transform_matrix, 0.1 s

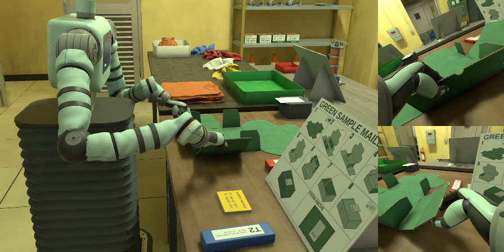R 444 -275 89, -3 70 -71, 100 4 0, 26, tips 13 20 104, 18 59 105, 4 59 106. L 375 16 60, 23 -40 -89, -97 -13 -19, 0, tips 15 -32 103, 18 -41 105, 6 -42 103. Base. Camera 298 -1348 564, 6 93 -35, 100 -7 0
right matrix: -0.025 0.999 -0.025 0.444 0.708 0.035 0.705 -0.275 0.705 0.000 -0.709 0.089; gripper: 0.026; thumb: 0.013 0.020 0.104; index: 0.018 0.059 0.105; middle: 0.004 0.059 0.106
left matrix: 0.041 -0.973 0.226 0.375 -0.907 -0.131 -0.400 0.016 0.419 -0.188 -0.888 0.060; gripper: 0.000; thumb: 0.015 -0.032 0.103; index: 0.018 -0.041 0.105; middle: 0.006 -0.042 0.103
base: 0.000 0.000 0.000

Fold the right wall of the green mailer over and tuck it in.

right matrix: -0.027 0.999 -0.027 0.444 0.705 0.039 0.708 -0.240 0.709 0.000 -0.705 0.122; thumb: 0.012 0.020 0.105; index: 0.018 0.059 0.106
left matrix: 0.043 -0.974 0.222 0.376 -0.908 -0.131 -0.397 0.016 0.416 -0.184 -0.890 0.056; thumb: 0.020 -0.061 0.086; index: 0.015 -0.018 0.090; middle: 0.004 -0.033 0.098
